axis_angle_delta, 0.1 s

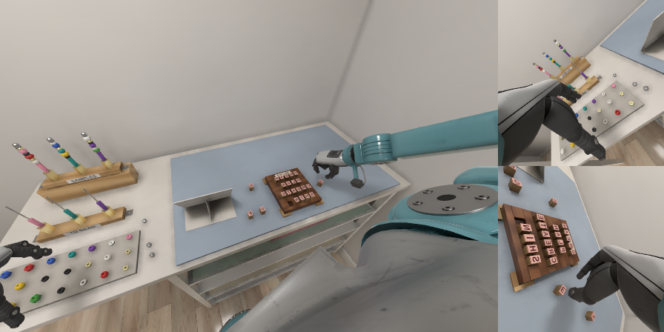R 320 -516 85, 5 -25 -97, 98 21 0, 12, tips 15 28 124, 15 66 126, 7 43 73. L 427 256 160, 0 0 -100, -98 20 0, 96, tips 15 12 123, 21 -106 124, 4 -106 125. Base. Head -35 45. Camera 126 -47 551, 58 -41 -71, -57 -82 0

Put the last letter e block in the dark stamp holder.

right position: -0.2 -0.6 -0.6; rotation: -0.42 -0.07 0.90 1.7; thumb: 0.0 0.0 0.0; index: 0.0 0.0 0.0; middle: 0.0 0.0 0.0
head: 0.1 0.0
